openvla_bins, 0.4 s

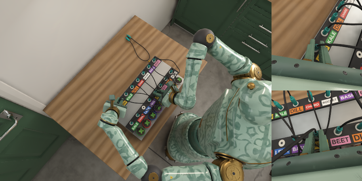R 117 10 984, -59 -19 78, 61 -74 28, 12. L -87 54 959, 18 -42 89, 96 29 -5, 12. Base. Camera 1030, 5 -32 -95

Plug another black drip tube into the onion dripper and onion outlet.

128 128 127 129 127 128 0 128 128 127 128 128 128 0 128 128 128
